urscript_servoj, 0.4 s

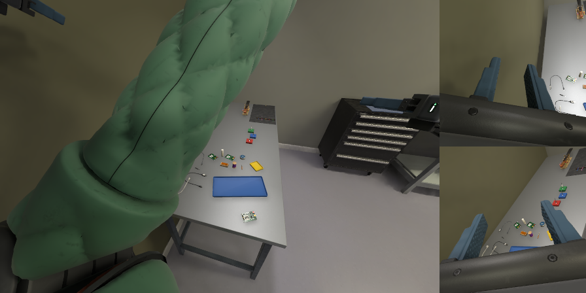R joints 51 44 -23 132 -109 57 29, 678 -120 645, 57 80 -18, 76 -60 -24, 72. L joints 130 -17 58 137 102 95 -124, 329 614 838, 78 51 -36, 35 -83 -43, 33. Torso joints 861. Camera 138 40 785, 69 41 -59, 51 -86 -1
servoj([0.8887, 0.7673, -0.4089, 2.2972, -1.9052, 0.9935, 0.4983]) # right
rq_move(88) # right
servoj([2.2731, -0.2912, 1.0096, 2.3917, 1.7813, 1.6615, -2.1566]) # left
rq_move(178) # left
set_torso([0.861])

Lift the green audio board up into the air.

servoj([0.8214, 0.8086, -0.4170, 2.3505, -1.9949, 1.0523, 0.6381]) # right
servoj([2.0169, -0.3409, 0.8628, 2.3917, 1.7072, 1.5983, -1.9099]) # left
